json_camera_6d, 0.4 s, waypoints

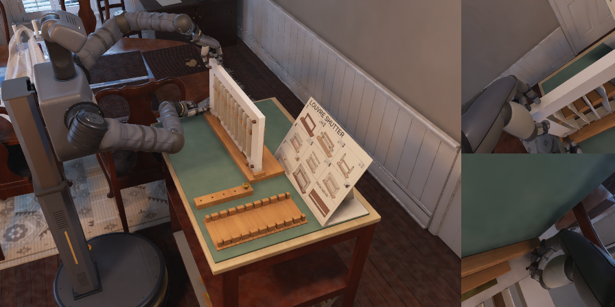R -124 -204 2053, 92 -19 34, -33 7 94, 4, tips 15 37 123, 24 56 125, 5 56 125, -10 43 56, -22 41 51. L -75 -382 1871, 6 77 64, -92 29 -27, 20, tips 15 -23 124, 15 -72 126, 6 -43 74, -10 -40 66, -21 -39 59. Base. Camera 1191, -1 -78 -63
{"right": {"position": [-0.124, -0.204, 2.053], "rotation": [0.201, 0.980, 0.000, -0.333, 0.068, 0.940], "gripper": 0.004, "thumb": [0.015, 0.037, 0.123], "index": [0.024, 0.056, 0.125], "middle": [0.005, 0.056, 0.125], "ring": [-0.010, 0.043, 0.056], "little": [-0.022, 0.041, 0.051]}, "left": {"position": [-0.075, -0.382, 1.871], "rotation": [0.391, 0.569, -0.724, -0.919, 0.292, -0.266], "gripper": 0.020, "thumb": [0.015, -0.023, 0.124], "index": [0.015, -0.072, 0.126], "middle": [0.006, -0.043, 0.074], "ring": [-0.010, -0.040, 0.066], "little": [-0.021, -0.039, 0.059]}, "base": [0.000, 0.000, 0.000]}

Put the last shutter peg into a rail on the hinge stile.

{"right": {"position": [-0.119, -0.203, 2.056], "rotation": [0.198, 0.980, -0.001, -0.335, 0.069, 0.940], "gripper": 0.000, "thumb": [0.014, 0.045, 0.120], "index": [0.022, 0.052, 0.123], "middle": [0.005, 0.050, 0.122], "ring": [-0.010, 0.043, 0.056], "little": [-0.021, 0.041, 0.051]}, "left": {"position": [-0.075, -0.368, 1.885], "rotation": [0.393, 0.576, -0.717, -0.920, 0.255, -0.299], "gripper": 0.019, "thumb": [0.015, -0.024, 0.125], "index": [0.015, -0.071, 0.126], "middle": [0.006, -0.044, 0.074], "ring": [-0.010, -0.040, 0.066], "little": [-0.021, -0.039, 0.060]}, "base": [0.000, 0.000, 0.000]}
